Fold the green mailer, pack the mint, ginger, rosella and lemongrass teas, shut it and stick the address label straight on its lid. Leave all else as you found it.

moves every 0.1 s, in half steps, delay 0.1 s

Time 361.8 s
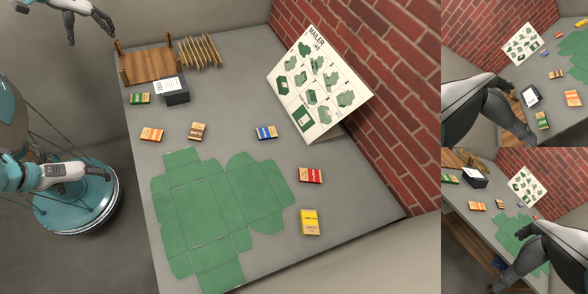C560 R413658308500600500591500542096t515488623i521606624m504606625e341625247 L409615409500600500409500458096t515512623i521394624m504394625e351577462

hold
R502500499
R509500497501502497500
R525502492504506494500e500514506
R540504486506510492500e500526513
R555506481509512490500e505536520
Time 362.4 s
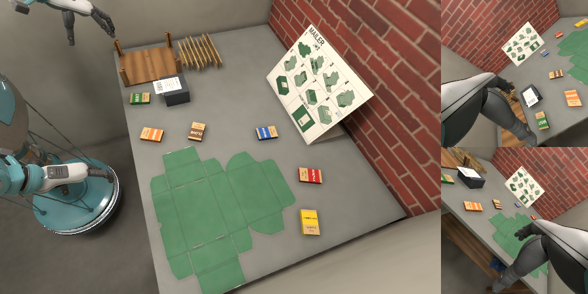C560 R418658307503600502592496538096t515488623i521606624m504606625e341628248 L409615409500600500409500458096t515512623i521394624m504394625e351578462

R566510477511514488500e508542525
R578516473512516485500e511552532
R586520473513518483500e514558540
R592528477512518481500e521562548
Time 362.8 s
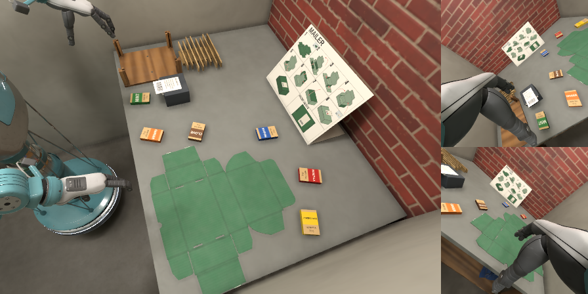C560 R434661302514599510595484527096t515488623i521606624m504606625e344638255 L409615409500600500409500458096t515512623i521394624m504394625e351577462

R594534485512516481500e530562557
R598540496511514483500e540562567
R599546512512512485500e549558576
R598546532510510486500e556552584
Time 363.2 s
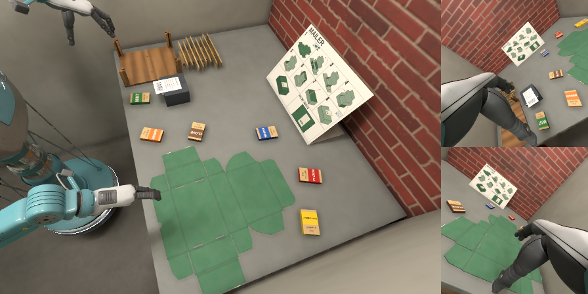C560 R454669301526595517595472515096t515488623i521606624m504606625e353650268 L409615409500600500409500458096t515512623i521394624m504394625e351577462

R597544554506506485500e562542589
R594538571504500486500e567532591
R591528587501496485500e570520592
R586516602497494486500e570508592
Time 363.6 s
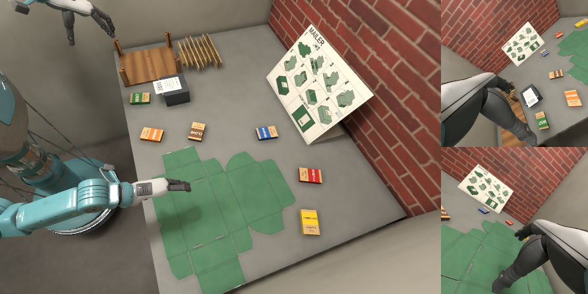C560 R474677315535592520592462513096t515488623i521606624m504606625e367657286 L409615409500600500409500458096t515512623i521394624m504394625e351578462

R576504609495490487500e567496589
R565494611493488486500e560488583
R558486607493488486500e553484573
R548480598494488487500e547480564
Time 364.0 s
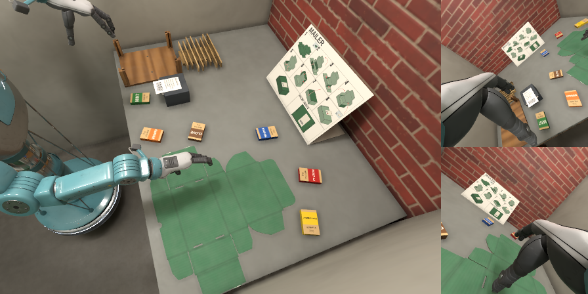C560 R489677337542589519587455522096t515488623i521606624m504606625e380655304 L409615409500600500409500458096t515512623i521394624m504394625e351577462

R537476583494490489500
R527478567492492490500
R519484549495494491500
R512488528498496494500
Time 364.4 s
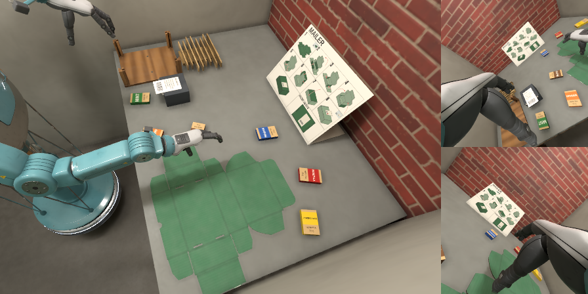C560 R496672352547587517582450529096t515488623i521606624m504606625e386651313 L409615409500600500409500458096t515512623i521394624m504394625e351577462

R504496511499498498500
hold
hold
hold
B501494497
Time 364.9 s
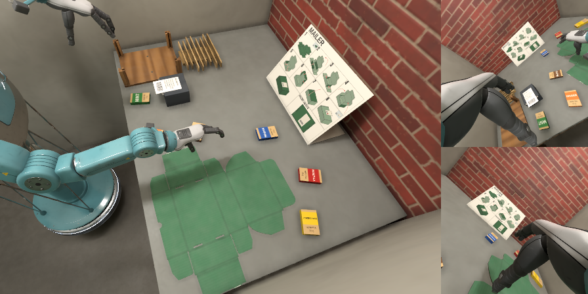C560 R496672353547586518581450530096t515488623i521606624m504606625e387650314 L409615409500600500409500458096t515512623i521394624m504394625e351577462

B502482491
B504468484
B505457478
R502502495 B506448473
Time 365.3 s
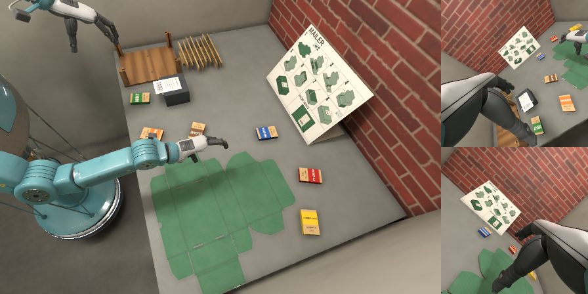C560 R502672334548586515582450527096t515488623i521606624m504606625e391650299 L417615394500600500407500462096t515512623i521394624m504394625e361578449

B506442470
B506439469
B506440470
B506444472
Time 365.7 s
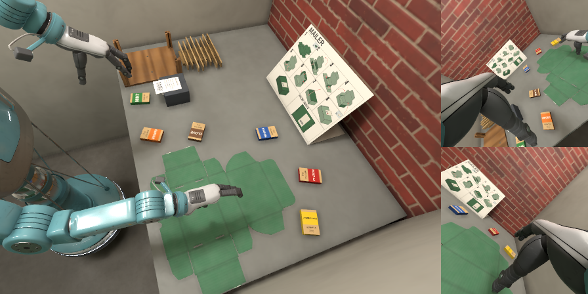C560 R511672292549586511584450519096t515488623i521606624m504606625e397650268 L432615359500600500404500471096t515512623i521394624m504394625e382577420

B506451475
B505461480
B503473486
B501487493
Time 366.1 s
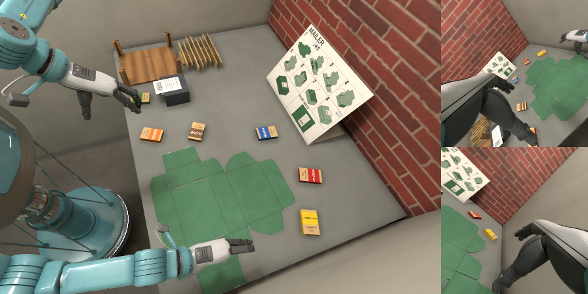C560 R516672263550586508585450513096t515488623i521606624m504606625e400650246 L441615335500600500403500477096t515512623i521394624m504394625e395577399

hold
hold
hold
hold
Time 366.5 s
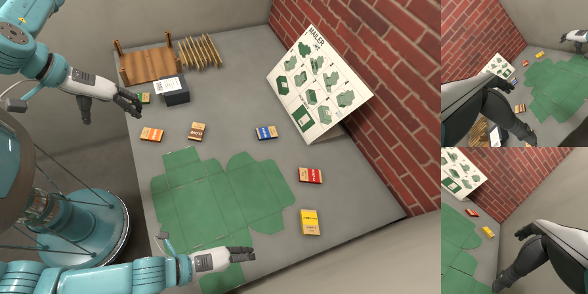C560 R515672263550586508585450513096t515488623i521606624m504606625e400650246 L441615335500600500403500477096t515512623i521394624m504394625e395577399

hold
hold
L503504503m500501500
R506498500t500506501i500494501m500494500 L523522511502500493500t500494501i500506501m500506500
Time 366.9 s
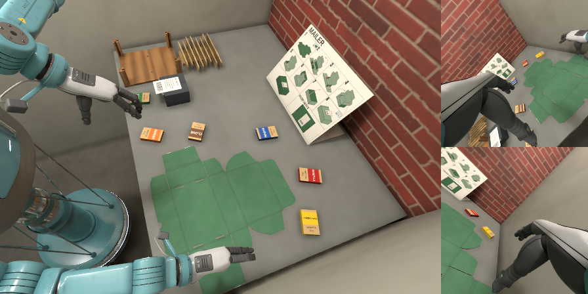C560 R516672263550586508585450513096t515488623i521606624m504606625e400650246 L441615335500600500403500477096t515512623i521394624m504394625e395578399

R511496501t500511501i500489501m500488500 L545540520504498488500t500489501i500511501m500512500
R514496504t500511501i500488501m500488500 L557552525504498486500t500491502i500506501m500505500
R516496503t500512500i500488500m500488500 L560552526503498484500t500498500i500501500
R516494503t500512500i500489500m500488500 L558552527505498484500t500498500i500502500m500503500
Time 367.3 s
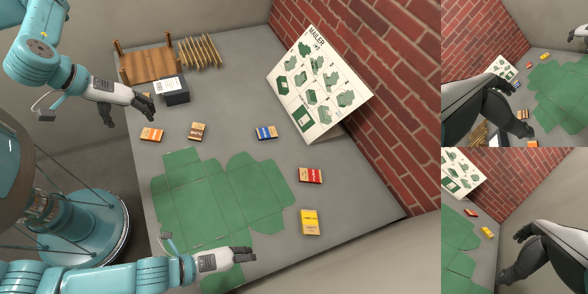C560 R518671263550586508585450513076t515501624i521592626m504593625e403648246 L452625339509600503403510476086t515503625i521402626m504402625e395584400

R513494502t500512500i500489500m500488500 L556552527505498484500t500490501i500507501m500505500
R513494502t500512500i500489500m500488500 L555554525503498484500t500499500i500501500m500502500e501528504
R513496502499500498500t500506500i500494500m500493500 L557554525503498484500t500497500i500502500m500501500
R513496502t500507500i500496500m500498500 L557552525505498484500t500490500i500507500m500504500
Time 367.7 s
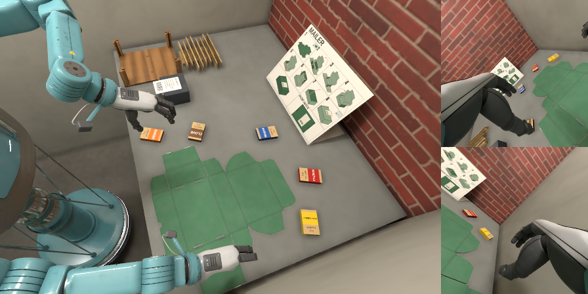C560 R521670263550586508585449513049t515514624i521578626m504579625e406646247 L465636345520598506405521475078t515499625i521406626m504405625e396590401

R513496502t500499500i500498500m500498500 L557552525505498484500t500501500i500499500m500501500
R514494504t500503500i500496500m500496500 L558552527503498484500t500505499i500497499
R514494504t500504499i500496499m500498499 L558554527503498484500
R513496502t501516498i500490498m500495499 L557554525504498482500m500499500e501534485
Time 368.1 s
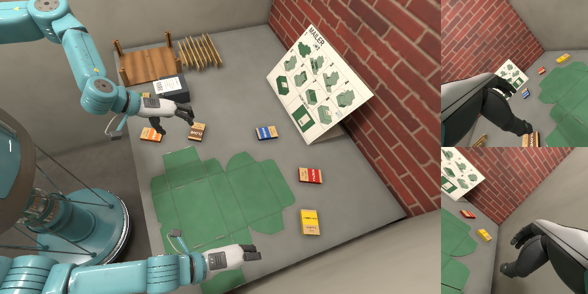C560 R524669264550586508585449513043t515517624i521575625m504576625e408644248 L478647351531595509409532475078t515500625i521406625m504406625e397598399

R515494501t500501500i500499500m500499500 L557552525504498482500t500501500e503534478
R515494501t500506499i500496500m500496500 L557552525503498484500e504538473
R513494502t499494501i500504501m500501501 L557554525503498484500e502542468
R513496502 L557552525503498484500
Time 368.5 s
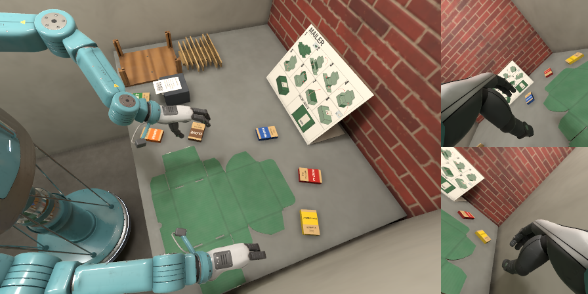C560 R527668264550586507585449513033t515524624i521571625m504573625e411640249 L490658356541590512413543475080t515501624i521406625m504406625e397606393

R513494502501500497500 L555548524503498484500
R509498501 L534532514
Ri500501500 L512512504501500496500
hold
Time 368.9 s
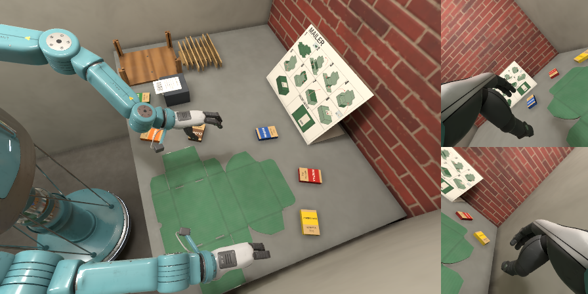C560 R529667264551585508584448513040t515519624i521574625m504574626e413638250 L498665359547587514417549475080t515501625i521406625m504406625e397612387

hold
hold
hold
R500502500
R500510500e501512497 L500510500e497530503
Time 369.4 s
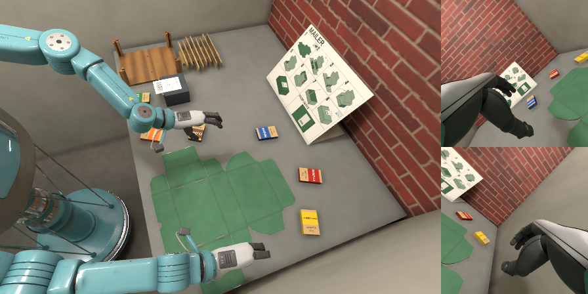C560 R529667264551585508584448513040t515519624i521574625m504574626e413638250 L498665359548587514417550475080t515501625i521406625m504406625e397612387

R500526500e501530497 L502526499e492568507
R500544500499500503500e501548496 L501546502e488596508
R502554499e502554495 L503554501e488602502
R502554499e502556495 L501556502e489598499
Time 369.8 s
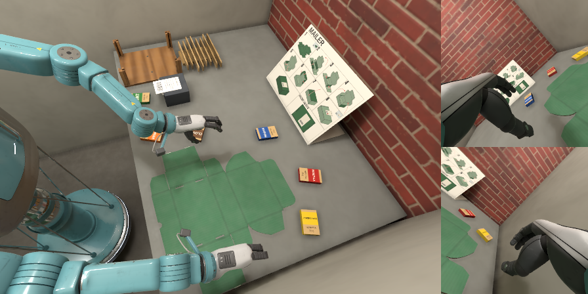C560 R529675264550586507585449513040t515519624i521574625m504574626e413646249 L498673359547587514417549475080t515501625i521406625m504406625e395629388

R500550500e501556496 L500550500e491588499
R500544500e501556496 L500542500e494578500
R500542500e501556496 L500540500e495576498
R500540500e500556494 L500540500e494576496
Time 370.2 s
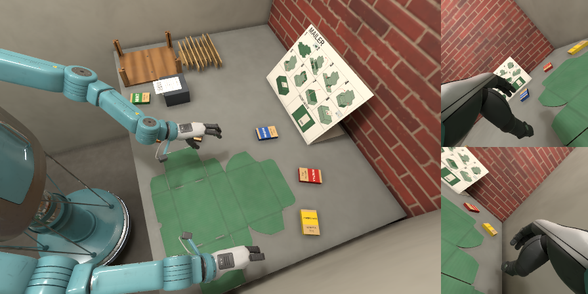C560 R529685264551586507585449513040t515519624i521574625m504574626e413658248 L498683359547587514417549475080t515501625i521406625m504406625e394647388

R500540500e500556494 L500540500e493580492
R500534500e501556491 L499536498e492582488
R500524500e501554491 L499526498e493580486
R500508500 L500508500e489556480
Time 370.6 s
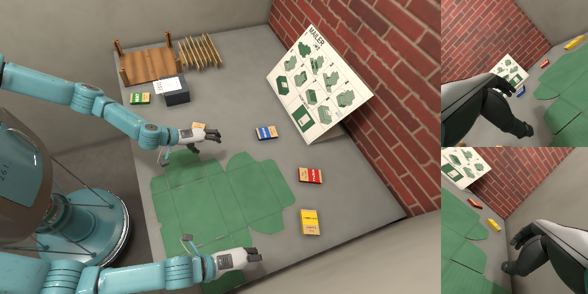C560 R529693264551586507585449513040t515519624i521574625m504574626e413669247 L498690359547587514417549475080t515501625i521406625m504406625e392664386

R500500500502500499500 Le492524484
hold
hold
hold
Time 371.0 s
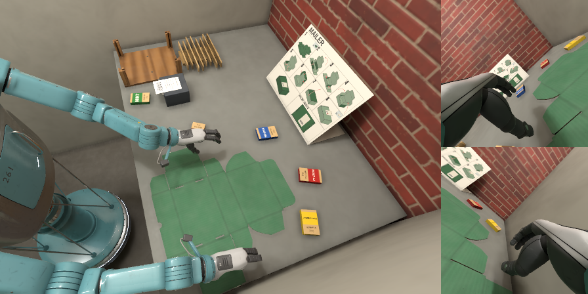C560 R529692264551586508585448513040t515519624i521574625m504574626e413671246 L498690359548587514417550475080t515501625i521406625m504406625e391667384

hold
R519524506 L518524502502500499500e513484495
R536546511 L535548505e525468487
R529554511 L534556505e525468485
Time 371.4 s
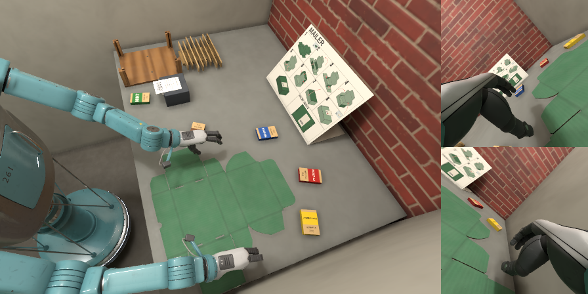C560 R533697266551586508585449513040t515519624i521574625m504574626e417667249 L501695360548587515417550475080t515501625i521406625m504406625e393663382

R508546504498500501500 L513546500498500501500e513482489
R477528495498500505500 L480526492498500505500e498502511
R451510487499500509500 L454512482497502510500e484518529
R432506479498502513500 L438510479498502511500e474530536
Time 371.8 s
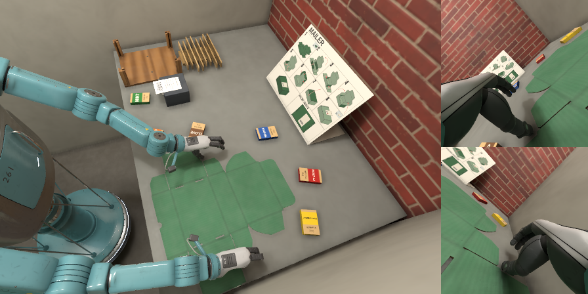C560 R529703265548587507586451514038t515521624i521574625m504574626e414670248 L499701358545588514415547475077t515498625i521406625m504406625e394663384

R422506476498502513500 L431508477496502512500t500503499e471532533
R420506477498502513500t500497500 L429508478496502514500t500504499e472532529
R420506477497502516500 L427508479496502514500t500506499e472528524
R420506477497502516500t500495501 L427508479498502513500e473526520
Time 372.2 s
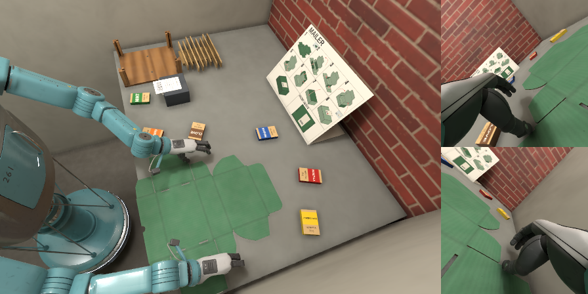C560 R513704260540592505591460513037t515522624i521574625m504574626e402679241 L484702354537592510411539475077t515498624i521406625m504406625e388669390

R421504480498502513500 L428508480498502511500t500506500e474522517
R425506492498502513500t500495501 L432508492498500511500
R431506509t501495500 L437508507499500509500t500506499
R439506532500500506500t501494500 L445508530
